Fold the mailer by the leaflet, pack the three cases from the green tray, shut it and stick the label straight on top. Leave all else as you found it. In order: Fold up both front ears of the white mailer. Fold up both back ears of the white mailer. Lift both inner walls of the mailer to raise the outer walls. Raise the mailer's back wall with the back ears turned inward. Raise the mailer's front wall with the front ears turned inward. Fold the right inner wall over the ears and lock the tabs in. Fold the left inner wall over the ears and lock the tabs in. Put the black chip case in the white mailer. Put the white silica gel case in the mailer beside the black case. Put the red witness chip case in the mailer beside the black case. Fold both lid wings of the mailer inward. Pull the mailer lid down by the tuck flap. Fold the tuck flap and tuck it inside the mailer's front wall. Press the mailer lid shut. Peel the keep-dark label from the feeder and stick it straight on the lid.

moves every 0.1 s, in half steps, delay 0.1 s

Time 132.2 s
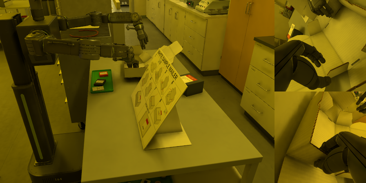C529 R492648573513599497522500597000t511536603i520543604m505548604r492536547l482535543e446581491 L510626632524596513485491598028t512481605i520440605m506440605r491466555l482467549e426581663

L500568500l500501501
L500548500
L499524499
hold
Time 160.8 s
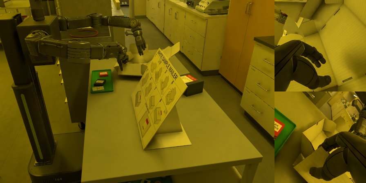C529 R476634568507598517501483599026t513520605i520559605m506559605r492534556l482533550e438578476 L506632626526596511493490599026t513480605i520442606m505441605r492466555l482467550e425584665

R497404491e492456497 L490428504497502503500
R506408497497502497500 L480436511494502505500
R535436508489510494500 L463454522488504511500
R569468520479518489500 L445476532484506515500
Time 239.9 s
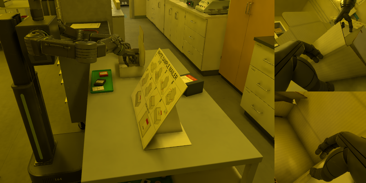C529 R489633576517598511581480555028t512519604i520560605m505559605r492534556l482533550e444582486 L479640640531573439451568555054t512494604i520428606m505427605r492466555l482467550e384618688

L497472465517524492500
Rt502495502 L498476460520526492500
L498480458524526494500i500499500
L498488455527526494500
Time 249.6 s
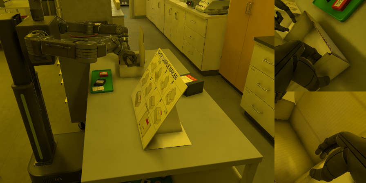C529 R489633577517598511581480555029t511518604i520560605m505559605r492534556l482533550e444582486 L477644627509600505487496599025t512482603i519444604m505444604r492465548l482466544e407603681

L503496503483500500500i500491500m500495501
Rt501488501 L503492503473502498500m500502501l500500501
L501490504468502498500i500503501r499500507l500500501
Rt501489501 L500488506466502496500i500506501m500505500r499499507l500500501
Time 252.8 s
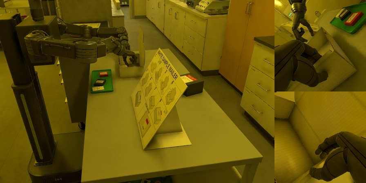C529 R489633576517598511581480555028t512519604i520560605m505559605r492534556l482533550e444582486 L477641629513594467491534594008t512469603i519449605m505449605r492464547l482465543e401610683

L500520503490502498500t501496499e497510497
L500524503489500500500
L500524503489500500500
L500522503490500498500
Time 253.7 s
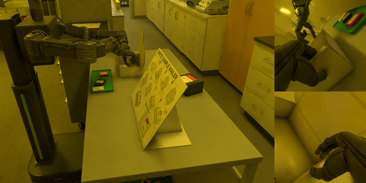C529 R489633576517598511581479555027t513520604i520560605m505559605r492534556l482533550e444582486 L477644629515589457493544590007t512468602i519449604m505448605r492464547l482465543e400613682

Lt504475487i498518492m499518490
Rt501492501 L500516500t505470482i497521490m499521488
L500520503507500502500t506470482i497521490m499521488
L498524504513500505500r500499500l500500499
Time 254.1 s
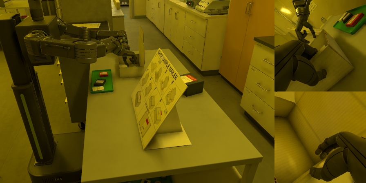C529 R489633576517598511581479555027t513520604i520560605m505559605r492534556l482533550e444582486 L477644629515589457492544589003t512466602i520450604m505450605r492465548l482465544e400613682

L500526503518500505500t506469480i497519491m499520489
L499526501522500506500
Rt501491502 L500526500524500508500
L501528499525498509500
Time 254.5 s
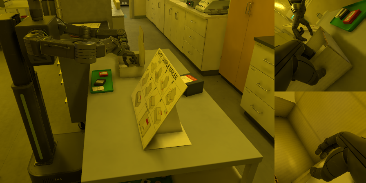C529 R489633576517598511581479555026t513521604i520560605m505559605r492534556l482533550e444582486 L477644630515593466492535593003t512463601i515448605m505448606r492464547l482465543e400611683

L500530497528498509500
Rt501490501 L500532497531498509500
L500532497532498508500
Rt501489501 L500532497531498509500
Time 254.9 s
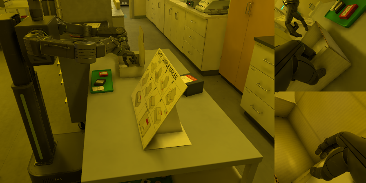C529 R489633576518598511581479555026t512521604i520560605m505559605r492534556l482533550e444582486 L477644630514597480489522597003t512463601i515448605m505448606r493465545l482465543e402608683

L500530497524500508500
L500526500
L500524500
Rt501489501
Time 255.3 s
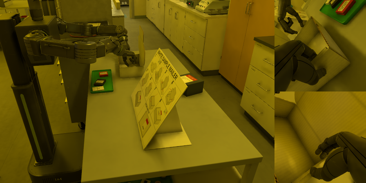C529 R489633576517598511581479555027t512520604i520560605m505559605r492534556l482533550e444582486 L477644630513599490488512599003t512463601i515448605m505448606r493465543l482465543e403606683

L500528500511500506500
Rt501489502 L500532500518500508500
L500534497524500508500e517486492
L500536497525500509500e520486489
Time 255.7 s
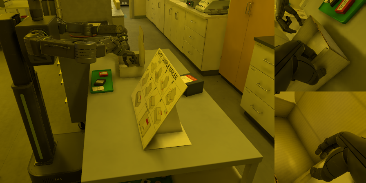C529 R489633576518598511581479555027t512520604i520560605m505559605r492534556l482533550e444582486 L477644629512599494487507599003t512464601i515448605m505448606r493465542l482465543e404605683

L500538500521500508500e513496490
Rt501488501 L500536500e509504492
hold
Rt502487501
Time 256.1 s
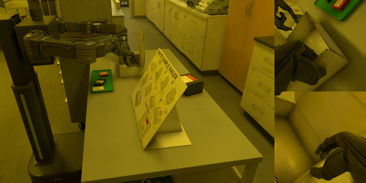C529 R489633576518598511581479555026t512521604i520560605m505559605r492534556l482533550e444582486 L477644629512599502487499599003t512464602i515448605m505448605r493465542l482465543e406603683

hold
Rt502487501 Lt504477487i502518493m499517492r499499504
L501528501t501491497i501506499m500506498r500500501
L500520500t500501500i499500500m501500500r500500501
Rt502486501 L500512500i498498500m502499500r500500501
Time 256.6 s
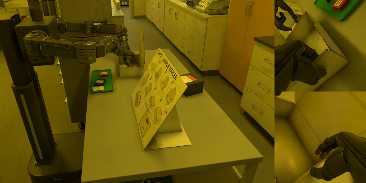C529 R489633576518598511581479555027t512520604i520560605m505559605r492534556l482533550e444582486 L477644629512599502487499599004t512465602i518448605m502448605r492465541l481465543e406603683

L500504500t500501499i499498500m501498500r500500501
Rt501487501 L500502500t500501500i499498500m500498500
Lt500509501i500493500m501495500r500500503l500501502
Lt501513502i502491500m501494499r499501510
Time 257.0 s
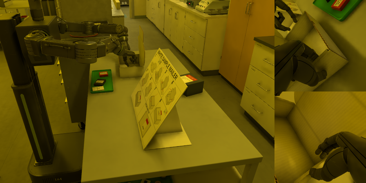C529 R489633576517598511581479555029t512518604i520560605m505559605r492534556l482533550e444582486 L477644629510599504487497599009t512467602i515446605m505445606r493465541l481465543e406602682

Rt501489501 L500502497499500501500i502494500m501496499r499501513l501501505
L500494497486500500500i503498500r499499514
L500476497470502498500t500503501i502502500r499499509l501500502
Rt501490501 L501450501460502496500i502502500r499499505l500500501
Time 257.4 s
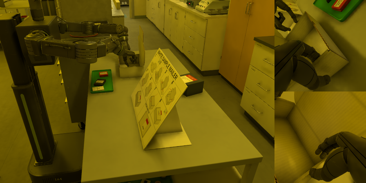C529 R489633576517598511581480555029t512518604i520560605m505559605r492534556l482533550e444582486 L477644629509600502487499599027t512479604i517439605m505440605r492467553l482467547e406603683

L501430504458498496500r500500501l500500501
L504436502468482498500i501500500r500500499
L507454499480468499500l500500501
Rt501491501 L510468496489458503500r500500498l500500501e474486522
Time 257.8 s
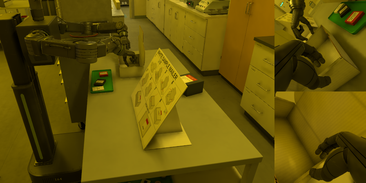C529 R489633576517598511581480555029t512518604i520560605m505559605r492534556l482533550e444582486 L477633629512597479485522596028t512481605i519441605m506440605r491466557l482467548e402604685

L510474496491454503500
L510478496493452504500
L510484496496452504500
Rt501492501 L510492493498452504500
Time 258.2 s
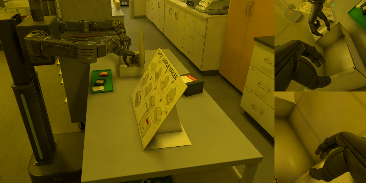C529 R489633576517598511581480555029t512518604i520560605m505559605r492534556l482533550e444582486 L479628628516596478460527587028t512481605i520440605m506440605r491466555l482467549e398601689

L510500493498452504500
L510506493500452506500
L511508495500452506500
L511508495503452506500
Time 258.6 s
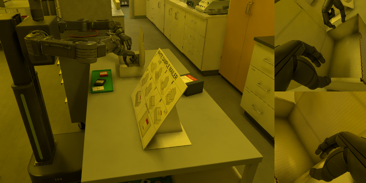C529 R489633576517598511581480555028t512519604i520560605m505559605r492534556l482533550e444582486 L481628628519596482435526571028t512481605i520440605m506440605r491466555l482467549e396599691

L513506493503452506500
Rt502493501 L512506492501452504500
L510506493500454506500
L507504496500468503500
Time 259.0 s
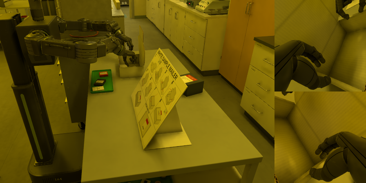C529 R489633576517598511581480555028t512519604i520560605m505559605r492534556l482533550e444582486 L483629627520597489416523550028t512481605i520440605m506440605r491466555l482467549e397599690

hold
hold
hold
hold
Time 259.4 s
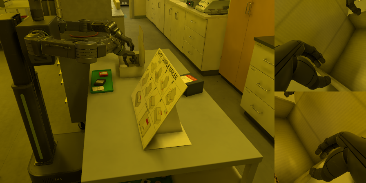C529 R489633576517598511581480555028t512519604i520560605m505559605r492534556l482533550e444582486 L484629627520598492410522537028t512481605i520440605m506440605r491466555l482467549e398600689

Rt501493501
L501504499
L503518500501502501500
L504532504
Rt501494501 L503536503
L501532501
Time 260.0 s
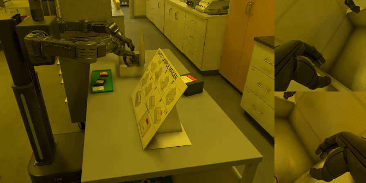C529 R489633576517598511581480555028t512519604i520560605m505559605r492534556l482533550e444582486 L484632627519598492410521538028t512481605i520440605m506440605r491466555l482467549e399600688

L500532500t500501500
Rt502493502 L503536500
L506538500t500504501
Lt500506502
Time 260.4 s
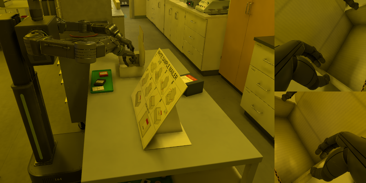C529 R488633576518598511581479555026t512521604i520560605m505559605r492534556l482533550e444582486 L484634627520598492410521538024t512477603i520440605m506440605r491466555l482467549e398601688

Lt500508502
Rt503490501 L510534499t501509503
Rt503489501 Lt501510503
R506512500 L510530499t501515503i500496500m500496500
R508490503t503488501 L509514497t501523503i500490500m500490500
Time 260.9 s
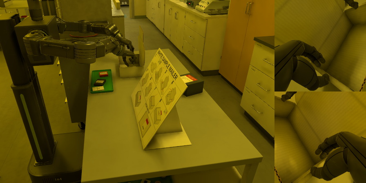C529 R488633576518598511581479555025t512522604i520560605m505559605r492534556l482533550e444583486 L483634627519598492410521539024t512476602i520440605m506440605r491466555l482467549e398601688

R506466500 L507494496t502532501i500485500m500485500e501492501
R496448476t502490501 L497466489500498500500t502541497i500483500m500483500e504484502
R480442441499500501500t499503500 L481444474501496499500t503539494i500487500m500487500e511478497
R466452408t498507499 L458444441504494499500t500515497i500493500e523482489
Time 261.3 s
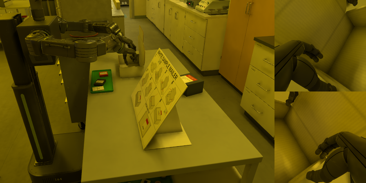C529 R490628574517598511581480554037t514510605i520560605m505559605r492534556l482533550e443580485 L485631626518598493410519538072t514508604i520423605m506423605r491466555l482467549e399600688

R458468386497500503500t498508499 L440464408507494502500t499493502
R457484376498500504500 L434490386511492506500t498486504
R461490374497500506500 L434500381511492506500t499488503e569488445
R461492374497500506500t500501500 L431502381511490506500t499494501e580460436
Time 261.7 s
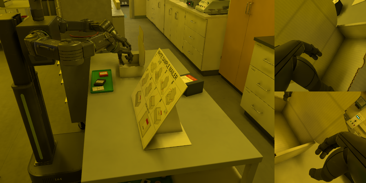C529 R482623552516598510582481555029t512518604i520560605m505559605r492534556l482533550e428577465 L474626608516599499407515534075t513506604i520418605m506418605r491466555l482467549e408598682

R460490376497500506500 L428502383511490506500e584436426
R457490376497500506500 L427502382513492507500e589408411
R457488376497500506500 L428502383513492507500e585372384
R458490374 L430502385513492507500e573350365
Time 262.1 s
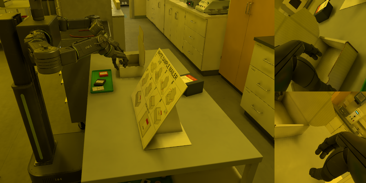C529 R476621533513599509582484555028t512519604i520560605m505559605r492534556l482533550e413578454 L463626590513599505405511531072t513503604i520418605m506418605r491466555l482467549e420589672

R460488376496500504500 L430502388513490507500e555354346
R458490377496500504500 L430502388513490507500e535372330
R458488377497500506500 L430504388511490506500e515394324
R458488377497500506500 L431514392511492506500e501426326
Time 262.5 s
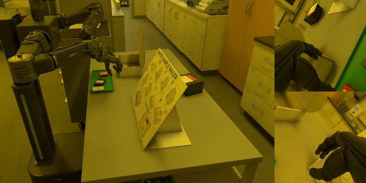C529 R469619511511599507582487555028t512519604i520560605m505559605r492534556l482533550e392582446 L451627569508599514403505525072t513503604i520418605m506418605r491466555l482467549e431564646

R458488377 L436532401510492505500e493462341
R458490377496500504500 L455562429507494504500
R459490384 L474584461
R473492421 L490568487
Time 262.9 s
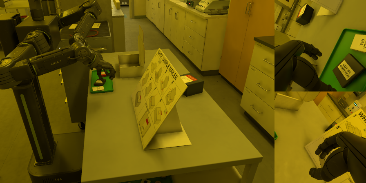C529 R462617488509599506583489555028t512519604i520560605m505559605r492534556l482533550e374587444 L441634553505598520402500521072t513503604i520418605m506418605r491466555l482467549e431555618

R486494461497500503500 L496536498
L497510503
hold
hold
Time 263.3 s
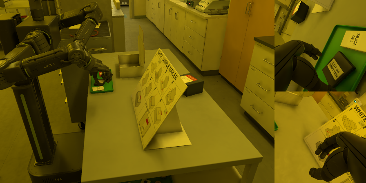C529 R460617481508600504583491555028t512519604i520560605m505559605r492534556l482533550e368588444 L441641552504598520402500521072t513503604i520418605m506418605r491466555l482467549e432561613

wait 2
L497498503
L496498504
R497498503
hold
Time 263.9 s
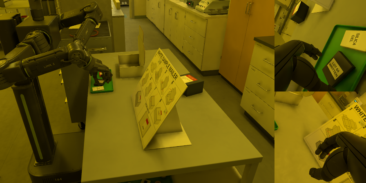C529 R460617481508600504583491555028t512519604i520560605m505559605r492534556l482533550e368588444 L440641553504598520402500521072t513503604i520418605m506418605r491466555l482467549e432561614

hold
L503522492500496500500
L508542482500494500500
R499498501 L508550482500494500500
L505544490
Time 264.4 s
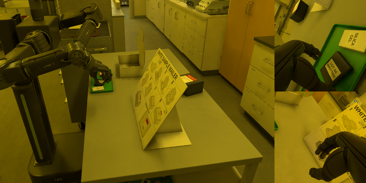C529 R460617481508600504583491555028t512519604i520560605m505559605r492534556l482533550e368588444 L441644551504598520402500519072t513503604i520418605m506418605r491466555l482467549e433563612

L500534500e505532490
L497524503e504526496
Re500506500
hold
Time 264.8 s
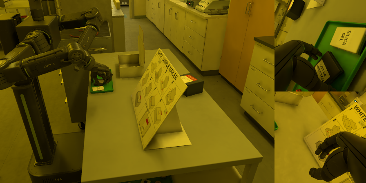C529 R460617481508600504583491555028t512519604i520560605m505559605r492534556l482533550e368588444 L442651550503598520402500518072t513503604i520418605m506418605r491466555l482467549e433569609

hold
hold
hold
Lt500497500i500502500m500503500l501501501
Lt500492500i500508500m500509500
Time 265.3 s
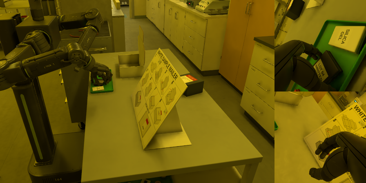C529 R460617481508600504583491555028t512519604i520560605m505559605r492534556l482533550e368589444 L442651550504598520402500518072t512503605i520418605m506418605r491466555l482467549e434570609

Lt500488500i500512500m500512500
Lt500489500i500511500m500512500
L499500501t500489500i500511500m500510500
Lt500496500i500501500m500501500
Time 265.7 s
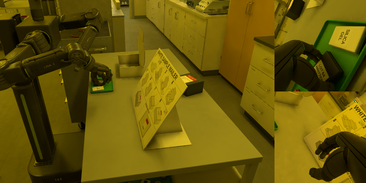C529 R460617481508600504583491555028t512519604i520560605m505559605r492534556l482533550e368589444 L442651550504598520402500518051t512493605i520429605m506430605r491466555l482467550e434570609

Lt501487499i500503500m499504499r500500498l500500498
Lt502478497i499507499m499507498
Lm500509498r500500497
Lt501478497i499512499m500512498l501500498
Lr500500498
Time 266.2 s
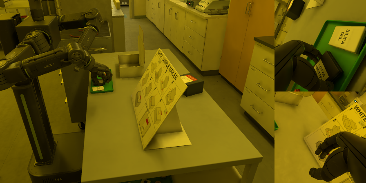C529 R460617481508600504583491555028t512519604i520560605m505559605r492534556l482533550e369589444 L442651550504598520402500518049t513491604i519429605m505429605r492466553l482467548e434570609

Lr500500498l501499498
Lr500500498l500500498
hold
L497494503r500500498l500500498
L497460503e494470503
L499422501e488438511
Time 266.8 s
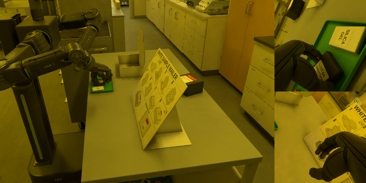C529 R460617481508600504583491555028t512519604i520560605m505559605r492534556l482533550e369589444 L442651550503598520402500518049t512492605i520430605m505430605r492466550l482467545e434570609

L500394506500504500500t502477496r500499498l500499499e484420524
L505388511500508500500
R497498503 L520404530500520500500e494454572
L537430548501532499500e499474598
